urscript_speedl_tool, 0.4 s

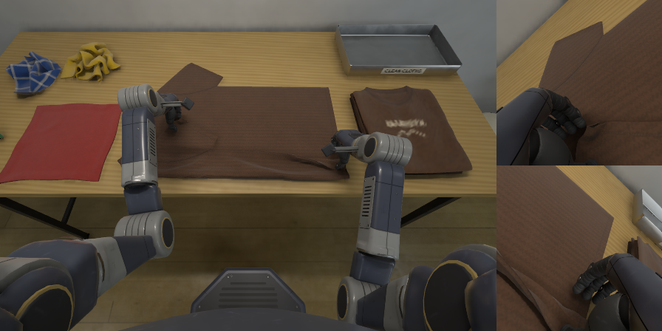R 262 618 381, 0 100 0, 0 0 100, 40, tips 15 19 124, 21 74 126, 4 74 125, -12 75 121, -28 77 109. L -236 618 517, 0 100 0, 0 0 -100, 41, tips 15 -19 124, 21 -75 125, 4 -75 125, -13 -74 122, -27 -77 109. Base. Head 0 60. Camera 1449, 0 87 50, 100 0 0

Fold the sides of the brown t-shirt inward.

speedl(in_tool([0.000, 0.010, -0.002, 0.00, 0.00, 0.00]), a=5) # right
rq_move(148) # right
set_thumb([0.000, 0.000, 0.000]) # right
set_index([0.000, 0.000, 0.000]) # right
set_middle([0.000, 0.000, 0.000]) # right
set_ring([0.000, 0.000, 0.000]) # right
set_little([0.000, 0.000, 0.000]) # right
speedl(in_tool([-0.001, -0.012, -0.002, 0.00, 0.00, 0.00]), a=5) # left
rq_move(147) # left
set_thumb([0.000, 0.000, 0.000]) # left
set_index([0.000, 0.000, 0.000]) # left
set_middle([0.000, 0.000, 0.000]) # left
set_ring([0.000, 0.000, 0.000]) # left
set_little([0.000, 0.000, 0.000]) # left
set_base([0.000, 0.000, 0.000])
set_head([0.00, 0.00])
